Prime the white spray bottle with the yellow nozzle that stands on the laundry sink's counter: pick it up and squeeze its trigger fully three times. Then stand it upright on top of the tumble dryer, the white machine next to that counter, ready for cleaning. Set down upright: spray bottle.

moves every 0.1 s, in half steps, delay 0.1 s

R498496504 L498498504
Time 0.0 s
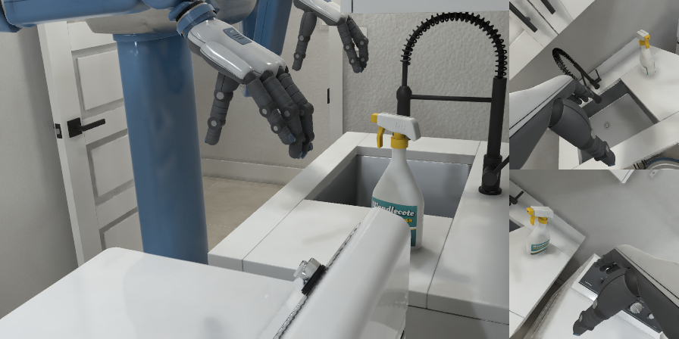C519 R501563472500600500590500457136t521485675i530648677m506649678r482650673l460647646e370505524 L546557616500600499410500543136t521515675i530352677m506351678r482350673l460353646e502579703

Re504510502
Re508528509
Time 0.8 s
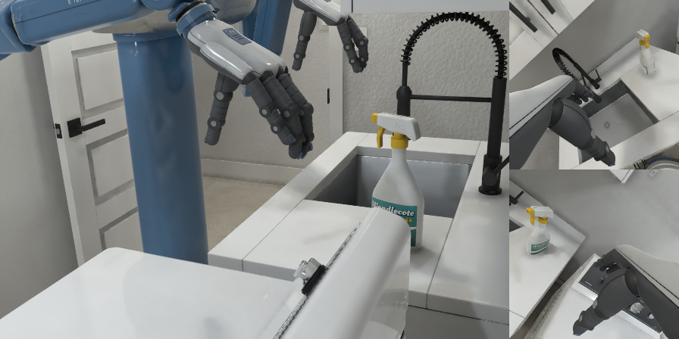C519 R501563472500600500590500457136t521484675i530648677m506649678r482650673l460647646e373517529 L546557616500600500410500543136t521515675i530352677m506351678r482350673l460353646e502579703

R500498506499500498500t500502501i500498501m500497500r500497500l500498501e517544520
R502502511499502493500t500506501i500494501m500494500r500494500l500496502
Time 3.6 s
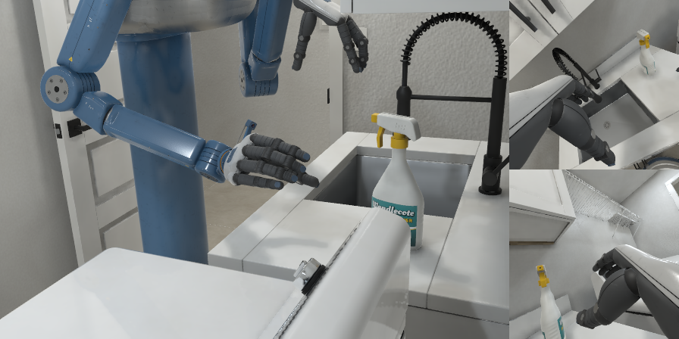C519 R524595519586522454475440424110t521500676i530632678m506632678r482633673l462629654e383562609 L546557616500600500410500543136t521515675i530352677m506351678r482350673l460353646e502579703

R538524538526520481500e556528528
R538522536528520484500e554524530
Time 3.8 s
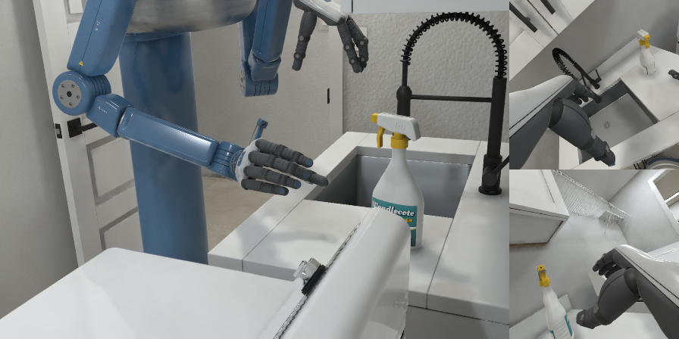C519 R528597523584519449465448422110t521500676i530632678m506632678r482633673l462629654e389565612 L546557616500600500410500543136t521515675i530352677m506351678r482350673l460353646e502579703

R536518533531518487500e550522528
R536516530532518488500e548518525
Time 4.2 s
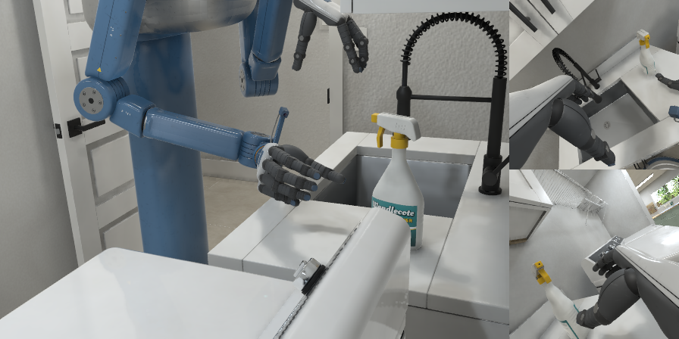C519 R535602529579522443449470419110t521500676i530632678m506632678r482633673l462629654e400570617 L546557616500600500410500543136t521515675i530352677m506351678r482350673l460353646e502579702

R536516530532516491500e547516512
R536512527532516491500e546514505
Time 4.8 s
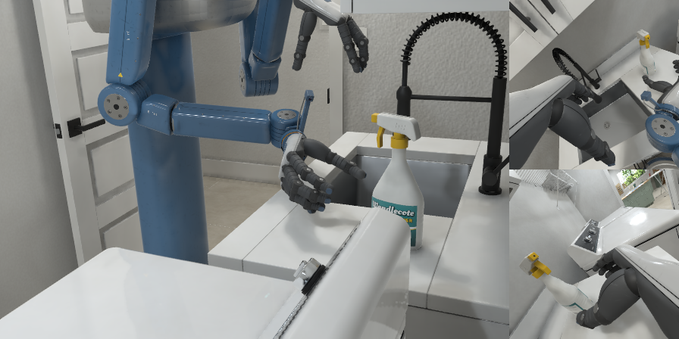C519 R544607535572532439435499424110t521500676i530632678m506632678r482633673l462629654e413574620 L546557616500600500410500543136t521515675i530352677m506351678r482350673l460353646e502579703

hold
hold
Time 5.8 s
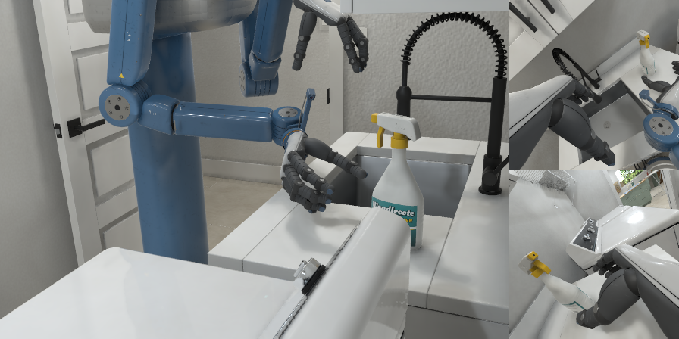C519 R545607535572533439435500424110t521500676i530632678m506632678r482633673l462629654e414575619 L546557616500600500410500543136t521515675i530352677m506351678r482350673l460353646e502579702

R527506479t500508500i500495500m500494500r500494500l499493501e522512436
R545510464t500511500i500492500m500491500r500491500l499491501e540516405
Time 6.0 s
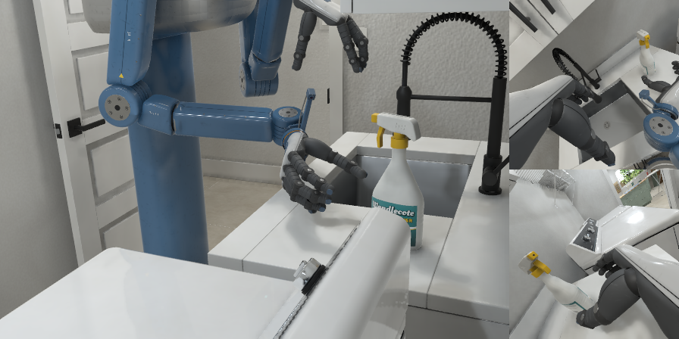C519 R545607535572533439435500424109t521501676i530632678m506632678r482632673l462628654e414575618 L546557616500600499410500543136t521515675i530352677m506351678r482350673l460353646e502579702

R556516455500500500500t500512500i500490500m500489500r500490500l499494499e551514393
R560514451t500511500i500489500m500489500r500489500e557508388
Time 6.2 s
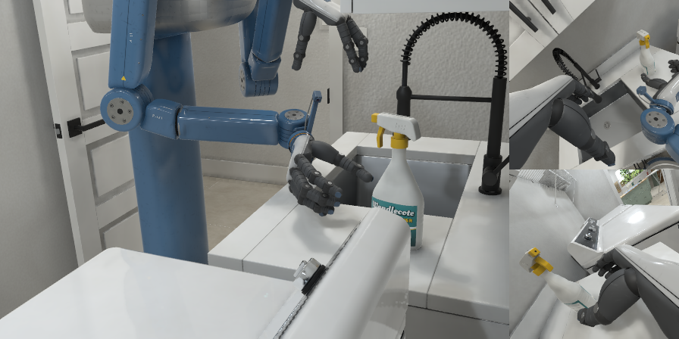C519 R549608532572532438435500424098t522507676i530627678m506626678r482627673l462620657e418577609 L546557616500600499410500543136t521515675i530352677m506351678r482350673l460353646e502579702

R556512452t500505500i500489500m500495500r500495500l500502499e555502395
R550508457t500504500i500496500m500495500r500495500l500500499e551500424
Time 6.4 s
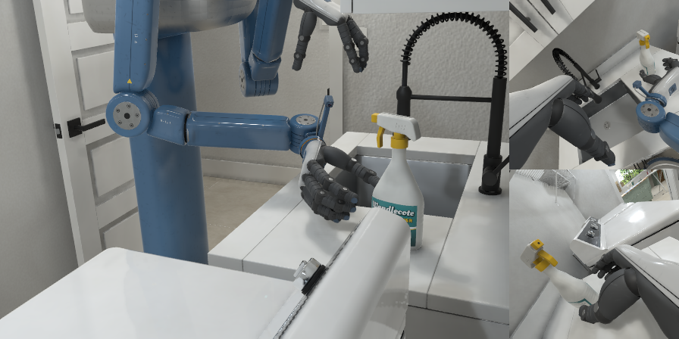C519 R556610526572532438435500424084t522515676i530621678m506619678r482620673l461617655e424578598 L546557616500600500410500543136t521515675i530352677m506351678r482350673l460353646e502579703

R547506462i500496500r500496500e550502454
R542504469t500506500m500498500l500499500e546500461
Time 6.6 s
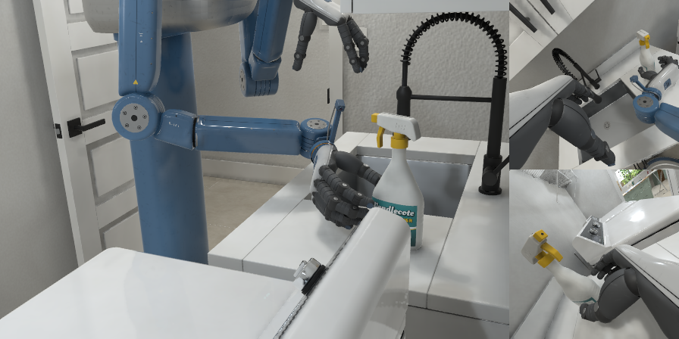C519 R561611521572532438435500424078t522517676i530615678m506617678r482618673l461619655e429578589 L547557616500600500410500543136t521515675i530352677m506351678r482350673l460353646e502579703

R532504475t499500500i500499500m500499500r500499500e537498466
R517500486t500504500i500498500m500498500
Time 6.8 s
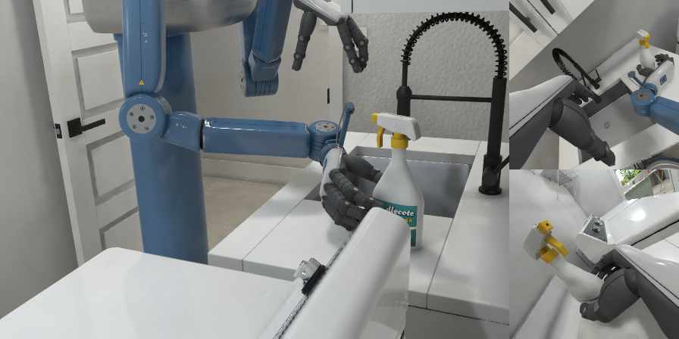C519 R566612517572532438435500424074t522519676i530614678m506615678r482615673l461617655e434578585 L546557616500600500410500543136t521515675i530352677m506351678r482350673l460353646e502579703

R505500496t500499500i501500500m500499500
hold
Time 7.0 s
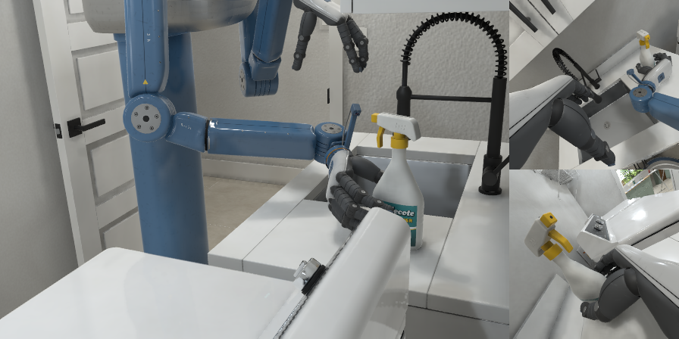C519 R568613515572532438435500424073t521520676i530614678m506614678r482615673l461618655e436578583 L546557616500600499410500543136t521515675i530352677m506351678r482350673l460353646e502579703

R498496504i500501500
hold
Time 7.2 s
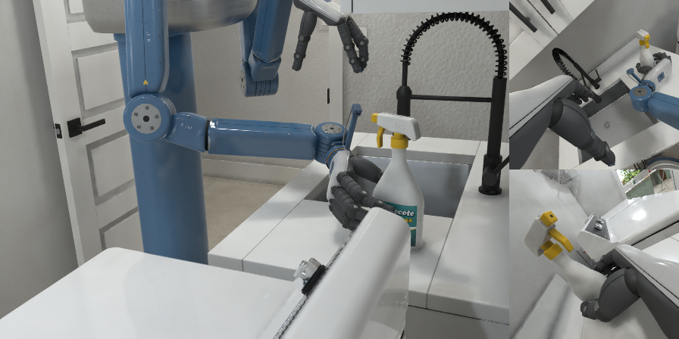C519 R568613515572532438435500424072t521520676i530613678m506613678r482615673l461618655e436578583 L546557616500600500410500543136t521515675i530352677m506351678r482350673l460353646e502579703

hold
hold
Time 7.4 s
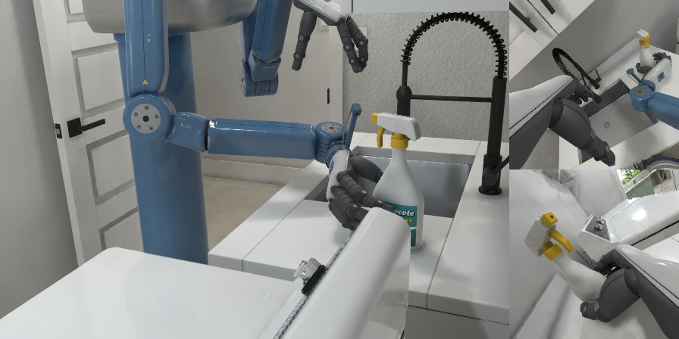C519 R568613515572533438435500424072t521520676i530614678m506614678r482615673l461618655e436578583 L546557616500600500410500543136t521515675i530352677m506351678r482350673l460353646e502579703

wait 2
R500496506t500502500i500498500m500498500r500498500l500499500
Rt500505500i500495500m500495500r500495500l500495500
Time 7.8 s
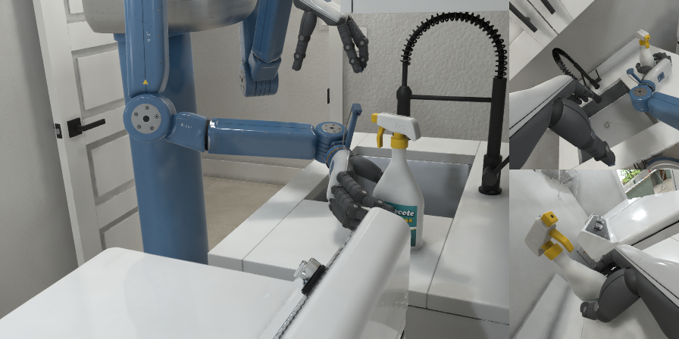C519 R568613515572533438435500424072t521520676i530614678m506614678r482615673l461618655e436578583 L546557616500600500410500543136t521515675i530352677m506351678r482350673l460353646e502579703

hold
R498498501t500504500i500495500m500495500r500495500l500495500
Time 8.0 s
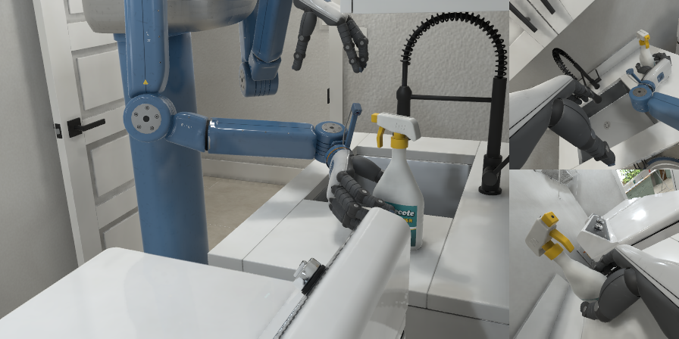C519 R568613516572533438435500424069t521521676i530612678m506612678r482613673l461616655e436578583 L546557616500600500410500543136t521515675i530352677m506351678r482350673l460353646e502579703

Rt500503500i500494500m500495500r500495500l500495500
Rt500503500i500494500m500495500r500495500l500495500
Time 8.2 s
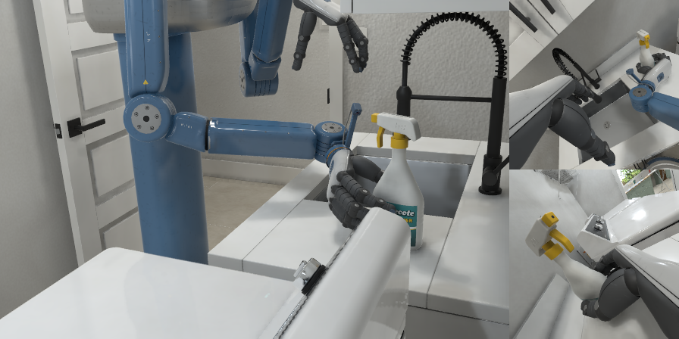C519 R568613516572533438435500424063t522524676i530609678m506608678r482610673l461613655e436578583 L546557616500600500410500543136t521515675i530352677m506351678r482350673l460353646e502579703

Rt500503500i500494500m500495500r500495500l500495500
Rt500503500i500494500m500495500r500495500l500495500
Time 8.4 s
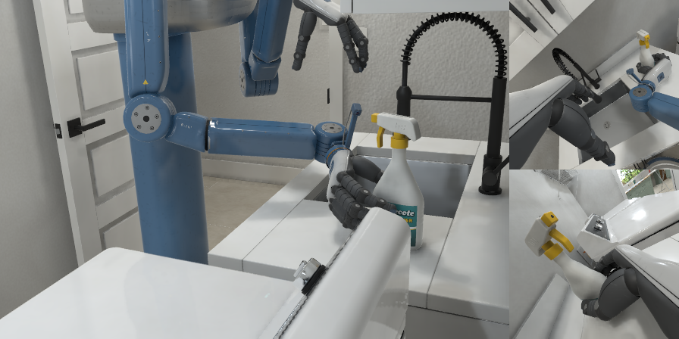C519 R568613515572533438435500424057t522526676i530605678m506605678r482607673l461609655e436578583 L546557616500600500410500543136t521515675i530352677m506351678r482350673l460353646e502579703

Rt500504500i500494500m500495500r500495500l500495500
Ri500497499m500499499r500494500l500494500
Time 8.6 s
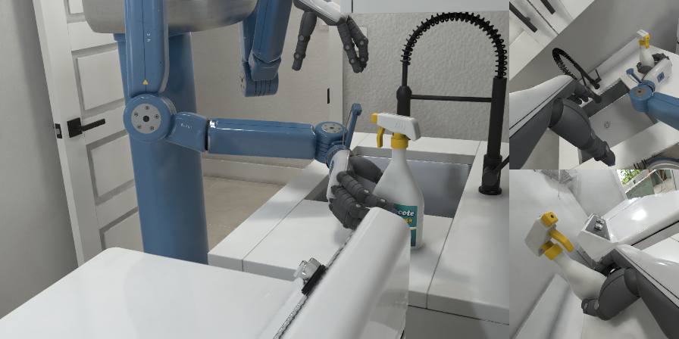C519 R568613515572533438435500424054t522527676i530602678m506603678r482604673l461606655e436578583 L546557616500600500410500543136t521515675i530352677m506351678r482350673l460353646e502579703

Rt501516498i500492498m500497499r500495500l500495500
Rt502528494i500487497m500495498r500497499
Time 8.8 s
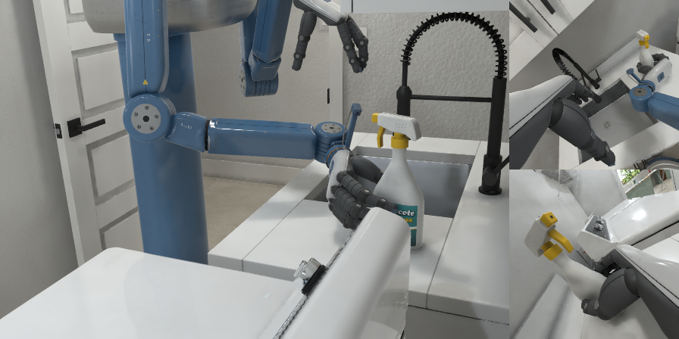C519 R568613515572533438435500424053t522527677i530600679m506601678r482601673l461603655e436578583 L546557616500600500410500543136t521515675i530352677m506351678r482350673l460353646e502579703

Rt502531493i500486497m500493498r500496499
Rt502532492i499483496m500491498l500499500
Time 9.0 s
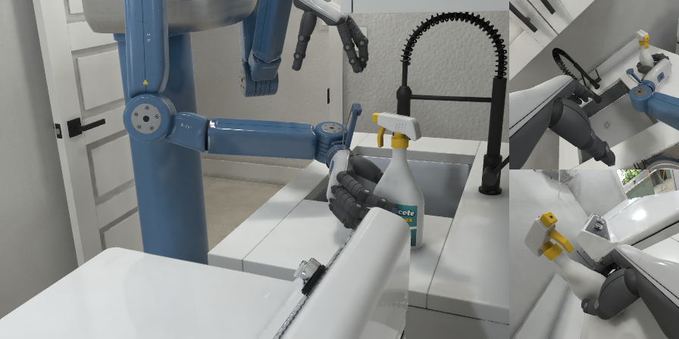C519 R568613515572533439435500424051t522528677i530600678m506601678r482600673l461600655e436578583 L546557616500600500410500543136t521515675i530352677m506351678r482350673l460353646e502579703

Rl500497500
hold
hold
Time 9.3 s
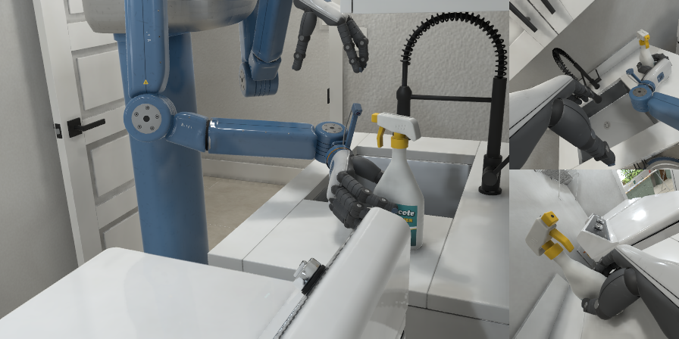C519 R568613515572533438435500424050t522529676i530600678m506601678r482601673l461599655e436578583 L546557616500600500410500543136t521515675i530352677m506351678r482350673l460353646e502579703

hold
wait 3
R495486504 L499494496494498502500t500497501i500503501m500503500r500504500l500502501e506500498
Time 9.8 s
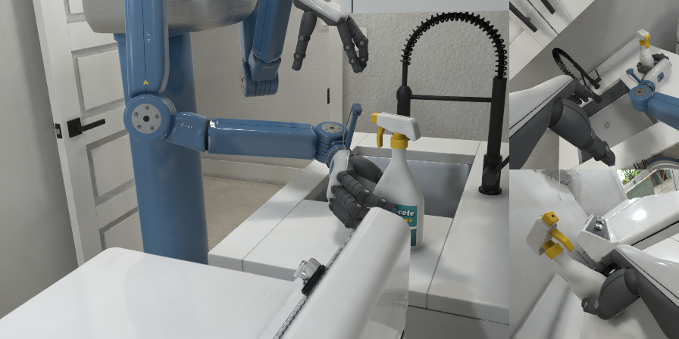C519 R568613515572533438435500424050t522529677i529600678m506601678r482600673l461597655e436578583 L546557616500600500410500543136t521515675i530352677m506351678r482350673l460353646e502579703

R494474505 L498490489487494503500t500494501i500507501m500507500r500507500l500505503e510500497
R494456505 L498482476480490507500t500490501i500510501m500510500r500510500l500507504e515500495
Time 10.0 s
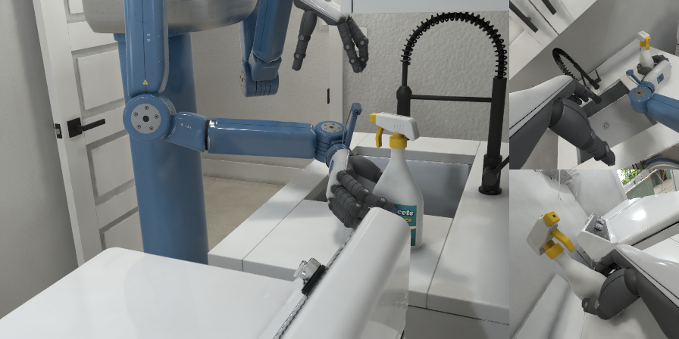C519 R568612516572533439435500424050t521529676i529600678m505601678r482601673l461597655e436578583 L546556615499600497409500542136t521514676i530353677m506352678r482352673l460354647e502579703

R492444507 L495478467474486509500t500489500i500510500m500511500r500510500l500506503e519498497
R486432515499496498500 L496474461468484512500t500490500i500509500m500511500r500511500l501507503e527498501
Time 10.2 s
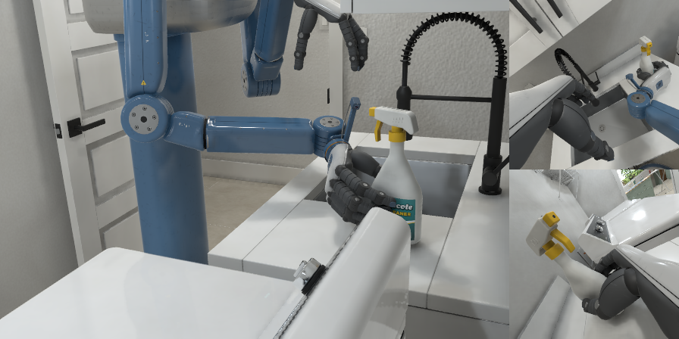C519 R567608516572533439435500424050t521529676i529600678m505601678r482601673l461597655e435578583 L546554611497599489408501539126t522507677i530361678m506359678r482359673l460359649e503579702

R480434520499490498500 L495474460465484512500t500490500i500510500m500511500r500511500l501506503e535500510
R473446523499480498500 L495474460464482510500t500494500i500504500m500505500r500505500l500504502e540500513
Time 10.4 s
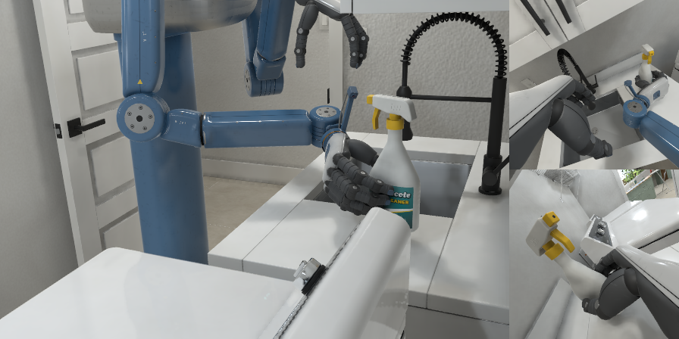C519 R566602517573533440436500423050t521529676i529600678m505601678r482601673l461597655e432577583 L546552606493597478406501533113t522501677i530367678m506366678r482366673l461366652e506578702

R467464529499474498500 L495476457464482510500t500495500i500504500m500505500r500505500l499503501e516500513
R462476530499470498500 L493482456464484513500t500497500i500501500m500501500r500502500e478502508
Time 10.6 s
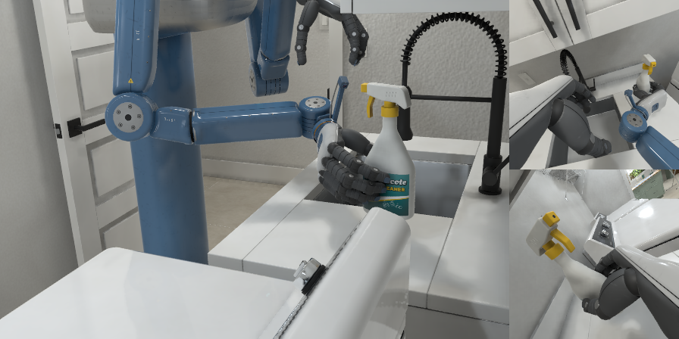C519 R564597520577533446442500418050t521529676i529600678m505601678r482601673l461597655e426576581 L545549601492594466404501527105t522496677i530370678m506370678r482370673l461367653e509578703

R464480531499470498500 L492486457464484513500t500490501i500504500m500503500e457504511
R464482528499470498500 L492492457464482513500t500499500i500501500m500501500e478504524
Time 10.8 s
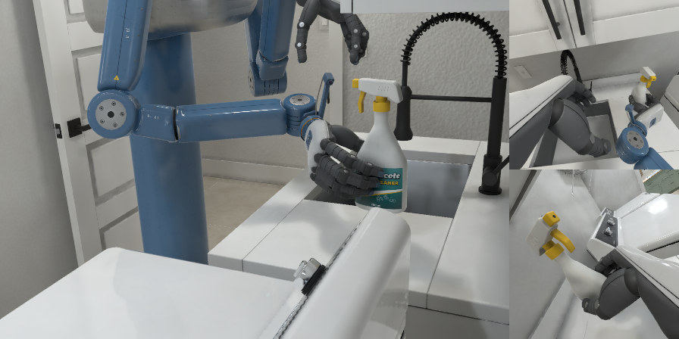C519 R560595523582533454451500413050t521529676i529600678m505601678r482601673l461597655e417573577 L545547595489588454402499522102t522494677i530372678m506372678r482372673l461373655e508578704

R465484530499470498500 L495496457464482510500i500501500e488504529
R468484530499470498500 L496500459464482510500e485504531
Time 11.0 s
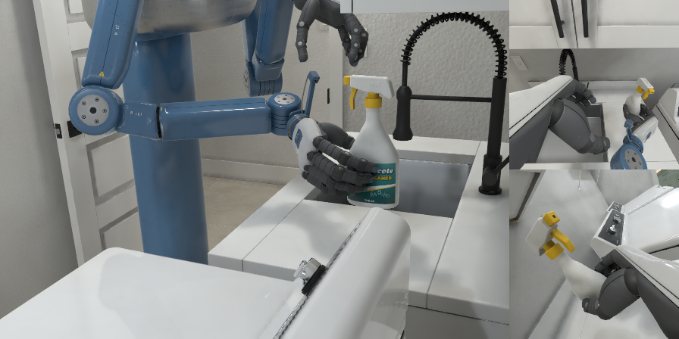C519 R557594526587533463460500408050t521529676i529600678m505601678r482601673l461597655e409570572 L544546590489581443401497516097t522491677i530373678m506373678r482372673l462374655e505579705

R468484530499470498500 L495506457464482510500e497502537
R467482529499470498500 L492510457462482511500e522500541
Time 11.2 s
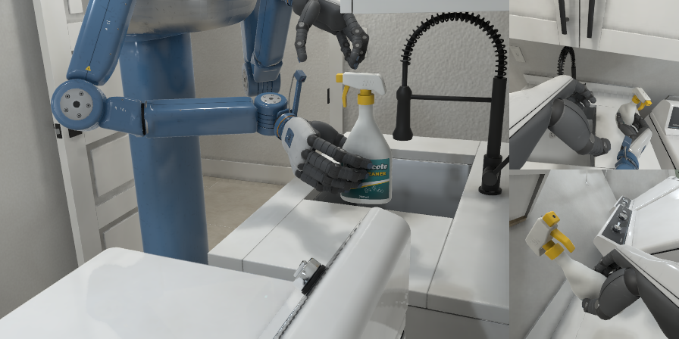C519 R554593530590533472470500404050t521529676i529600678m505601678r482601673l461597655e401565567 L543546585490574433401495510099t522494677i530373678m506373678r482372673l462374655e504579708

R465484530500470500500 L492514457464482513500e510500536
R467484529500470500500 L492518457464482513500e471502525
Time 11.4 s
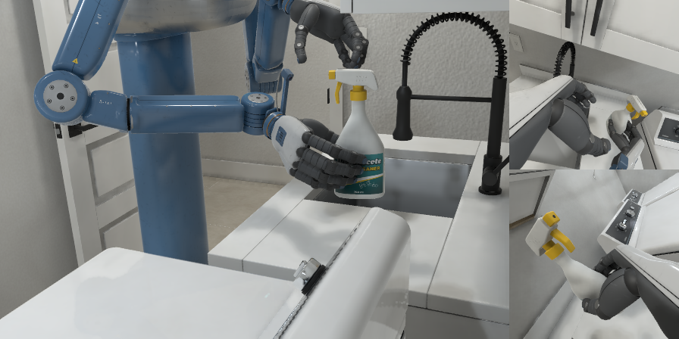C519 R551592533593532482480500402050t521529676i529600678m505601678r482601673l461597655e394560562 L543547579491564424400492505100t522494677i530373678m506373678r482372673l462374655e506579712

R467482529500470500500 L491518455465482512500e442502515
R470484526499472498500 L491520455467482510500
